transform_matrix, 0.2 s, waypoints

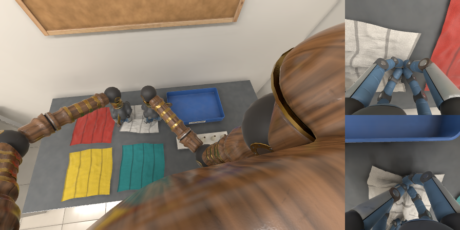R 528 -120 840, 1 -1 -100, -39 92 -1, 0, tips 0 11 173, 14 0 172, 0 30 176, -14 1 171. L 608 57 839, 2 4 -100, -39 92 3, 10, tips 0 15 179, 15 4 179, 0 -14 179, -13 0 179. Base. Head -28 64. Camera 90 -28 1761, 38 -20 -90, -46 -89 0
right matrix: -0.919 -0.393 0.008 0.528 -0.393 0.919 -0.005 -0.120 -0.005 -0.008 -1.000 0.840; gripper: 0.000; thumb: 0.000 0.011 0.173; index: 0.014 0.000 0.172; middle: 0.000 0.030 0.176; ring: -0.014 0.001 0.171
left matrix: -0.919 -0.393 0.020 0.608 -0.392 0.919 0.043 0.057 -0.035 0.032 -0.999 0.839; gripper: 0.010; thumb: 0.000 0.015 0.179; index: 0.015 0.004 0.179; middle: 0.000 -0.014 0.179; ring: -0.013 0.000 0.179
base: 0.000 0.000 0.000
head: -0.480 1.119

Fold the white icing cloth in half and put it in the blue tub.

right matrix: -0.920 -0.392 0.004 0.528 -0.392 0.920 -0.002 -0.120 -0.003 -0.003 -1.000 0.840; thumb: 0.000 0.018 0.168; index: 0.001 0.000 0.164; middle: 0.000 0.010 0.165; ring: -0.005 0.000 0.165
left matrix: -0.919 -0.394 0.023 0.609 -0.393 0.919 0.044 0.057 -0.039 0.032 -0.999 0.836; gripper: 0.000; thumb: 0.000 0.010 0.179; index: 0.009 0.000 0.179; middle: 0.000 -0.009 0.179; ring: -0.007 0.000 0.179
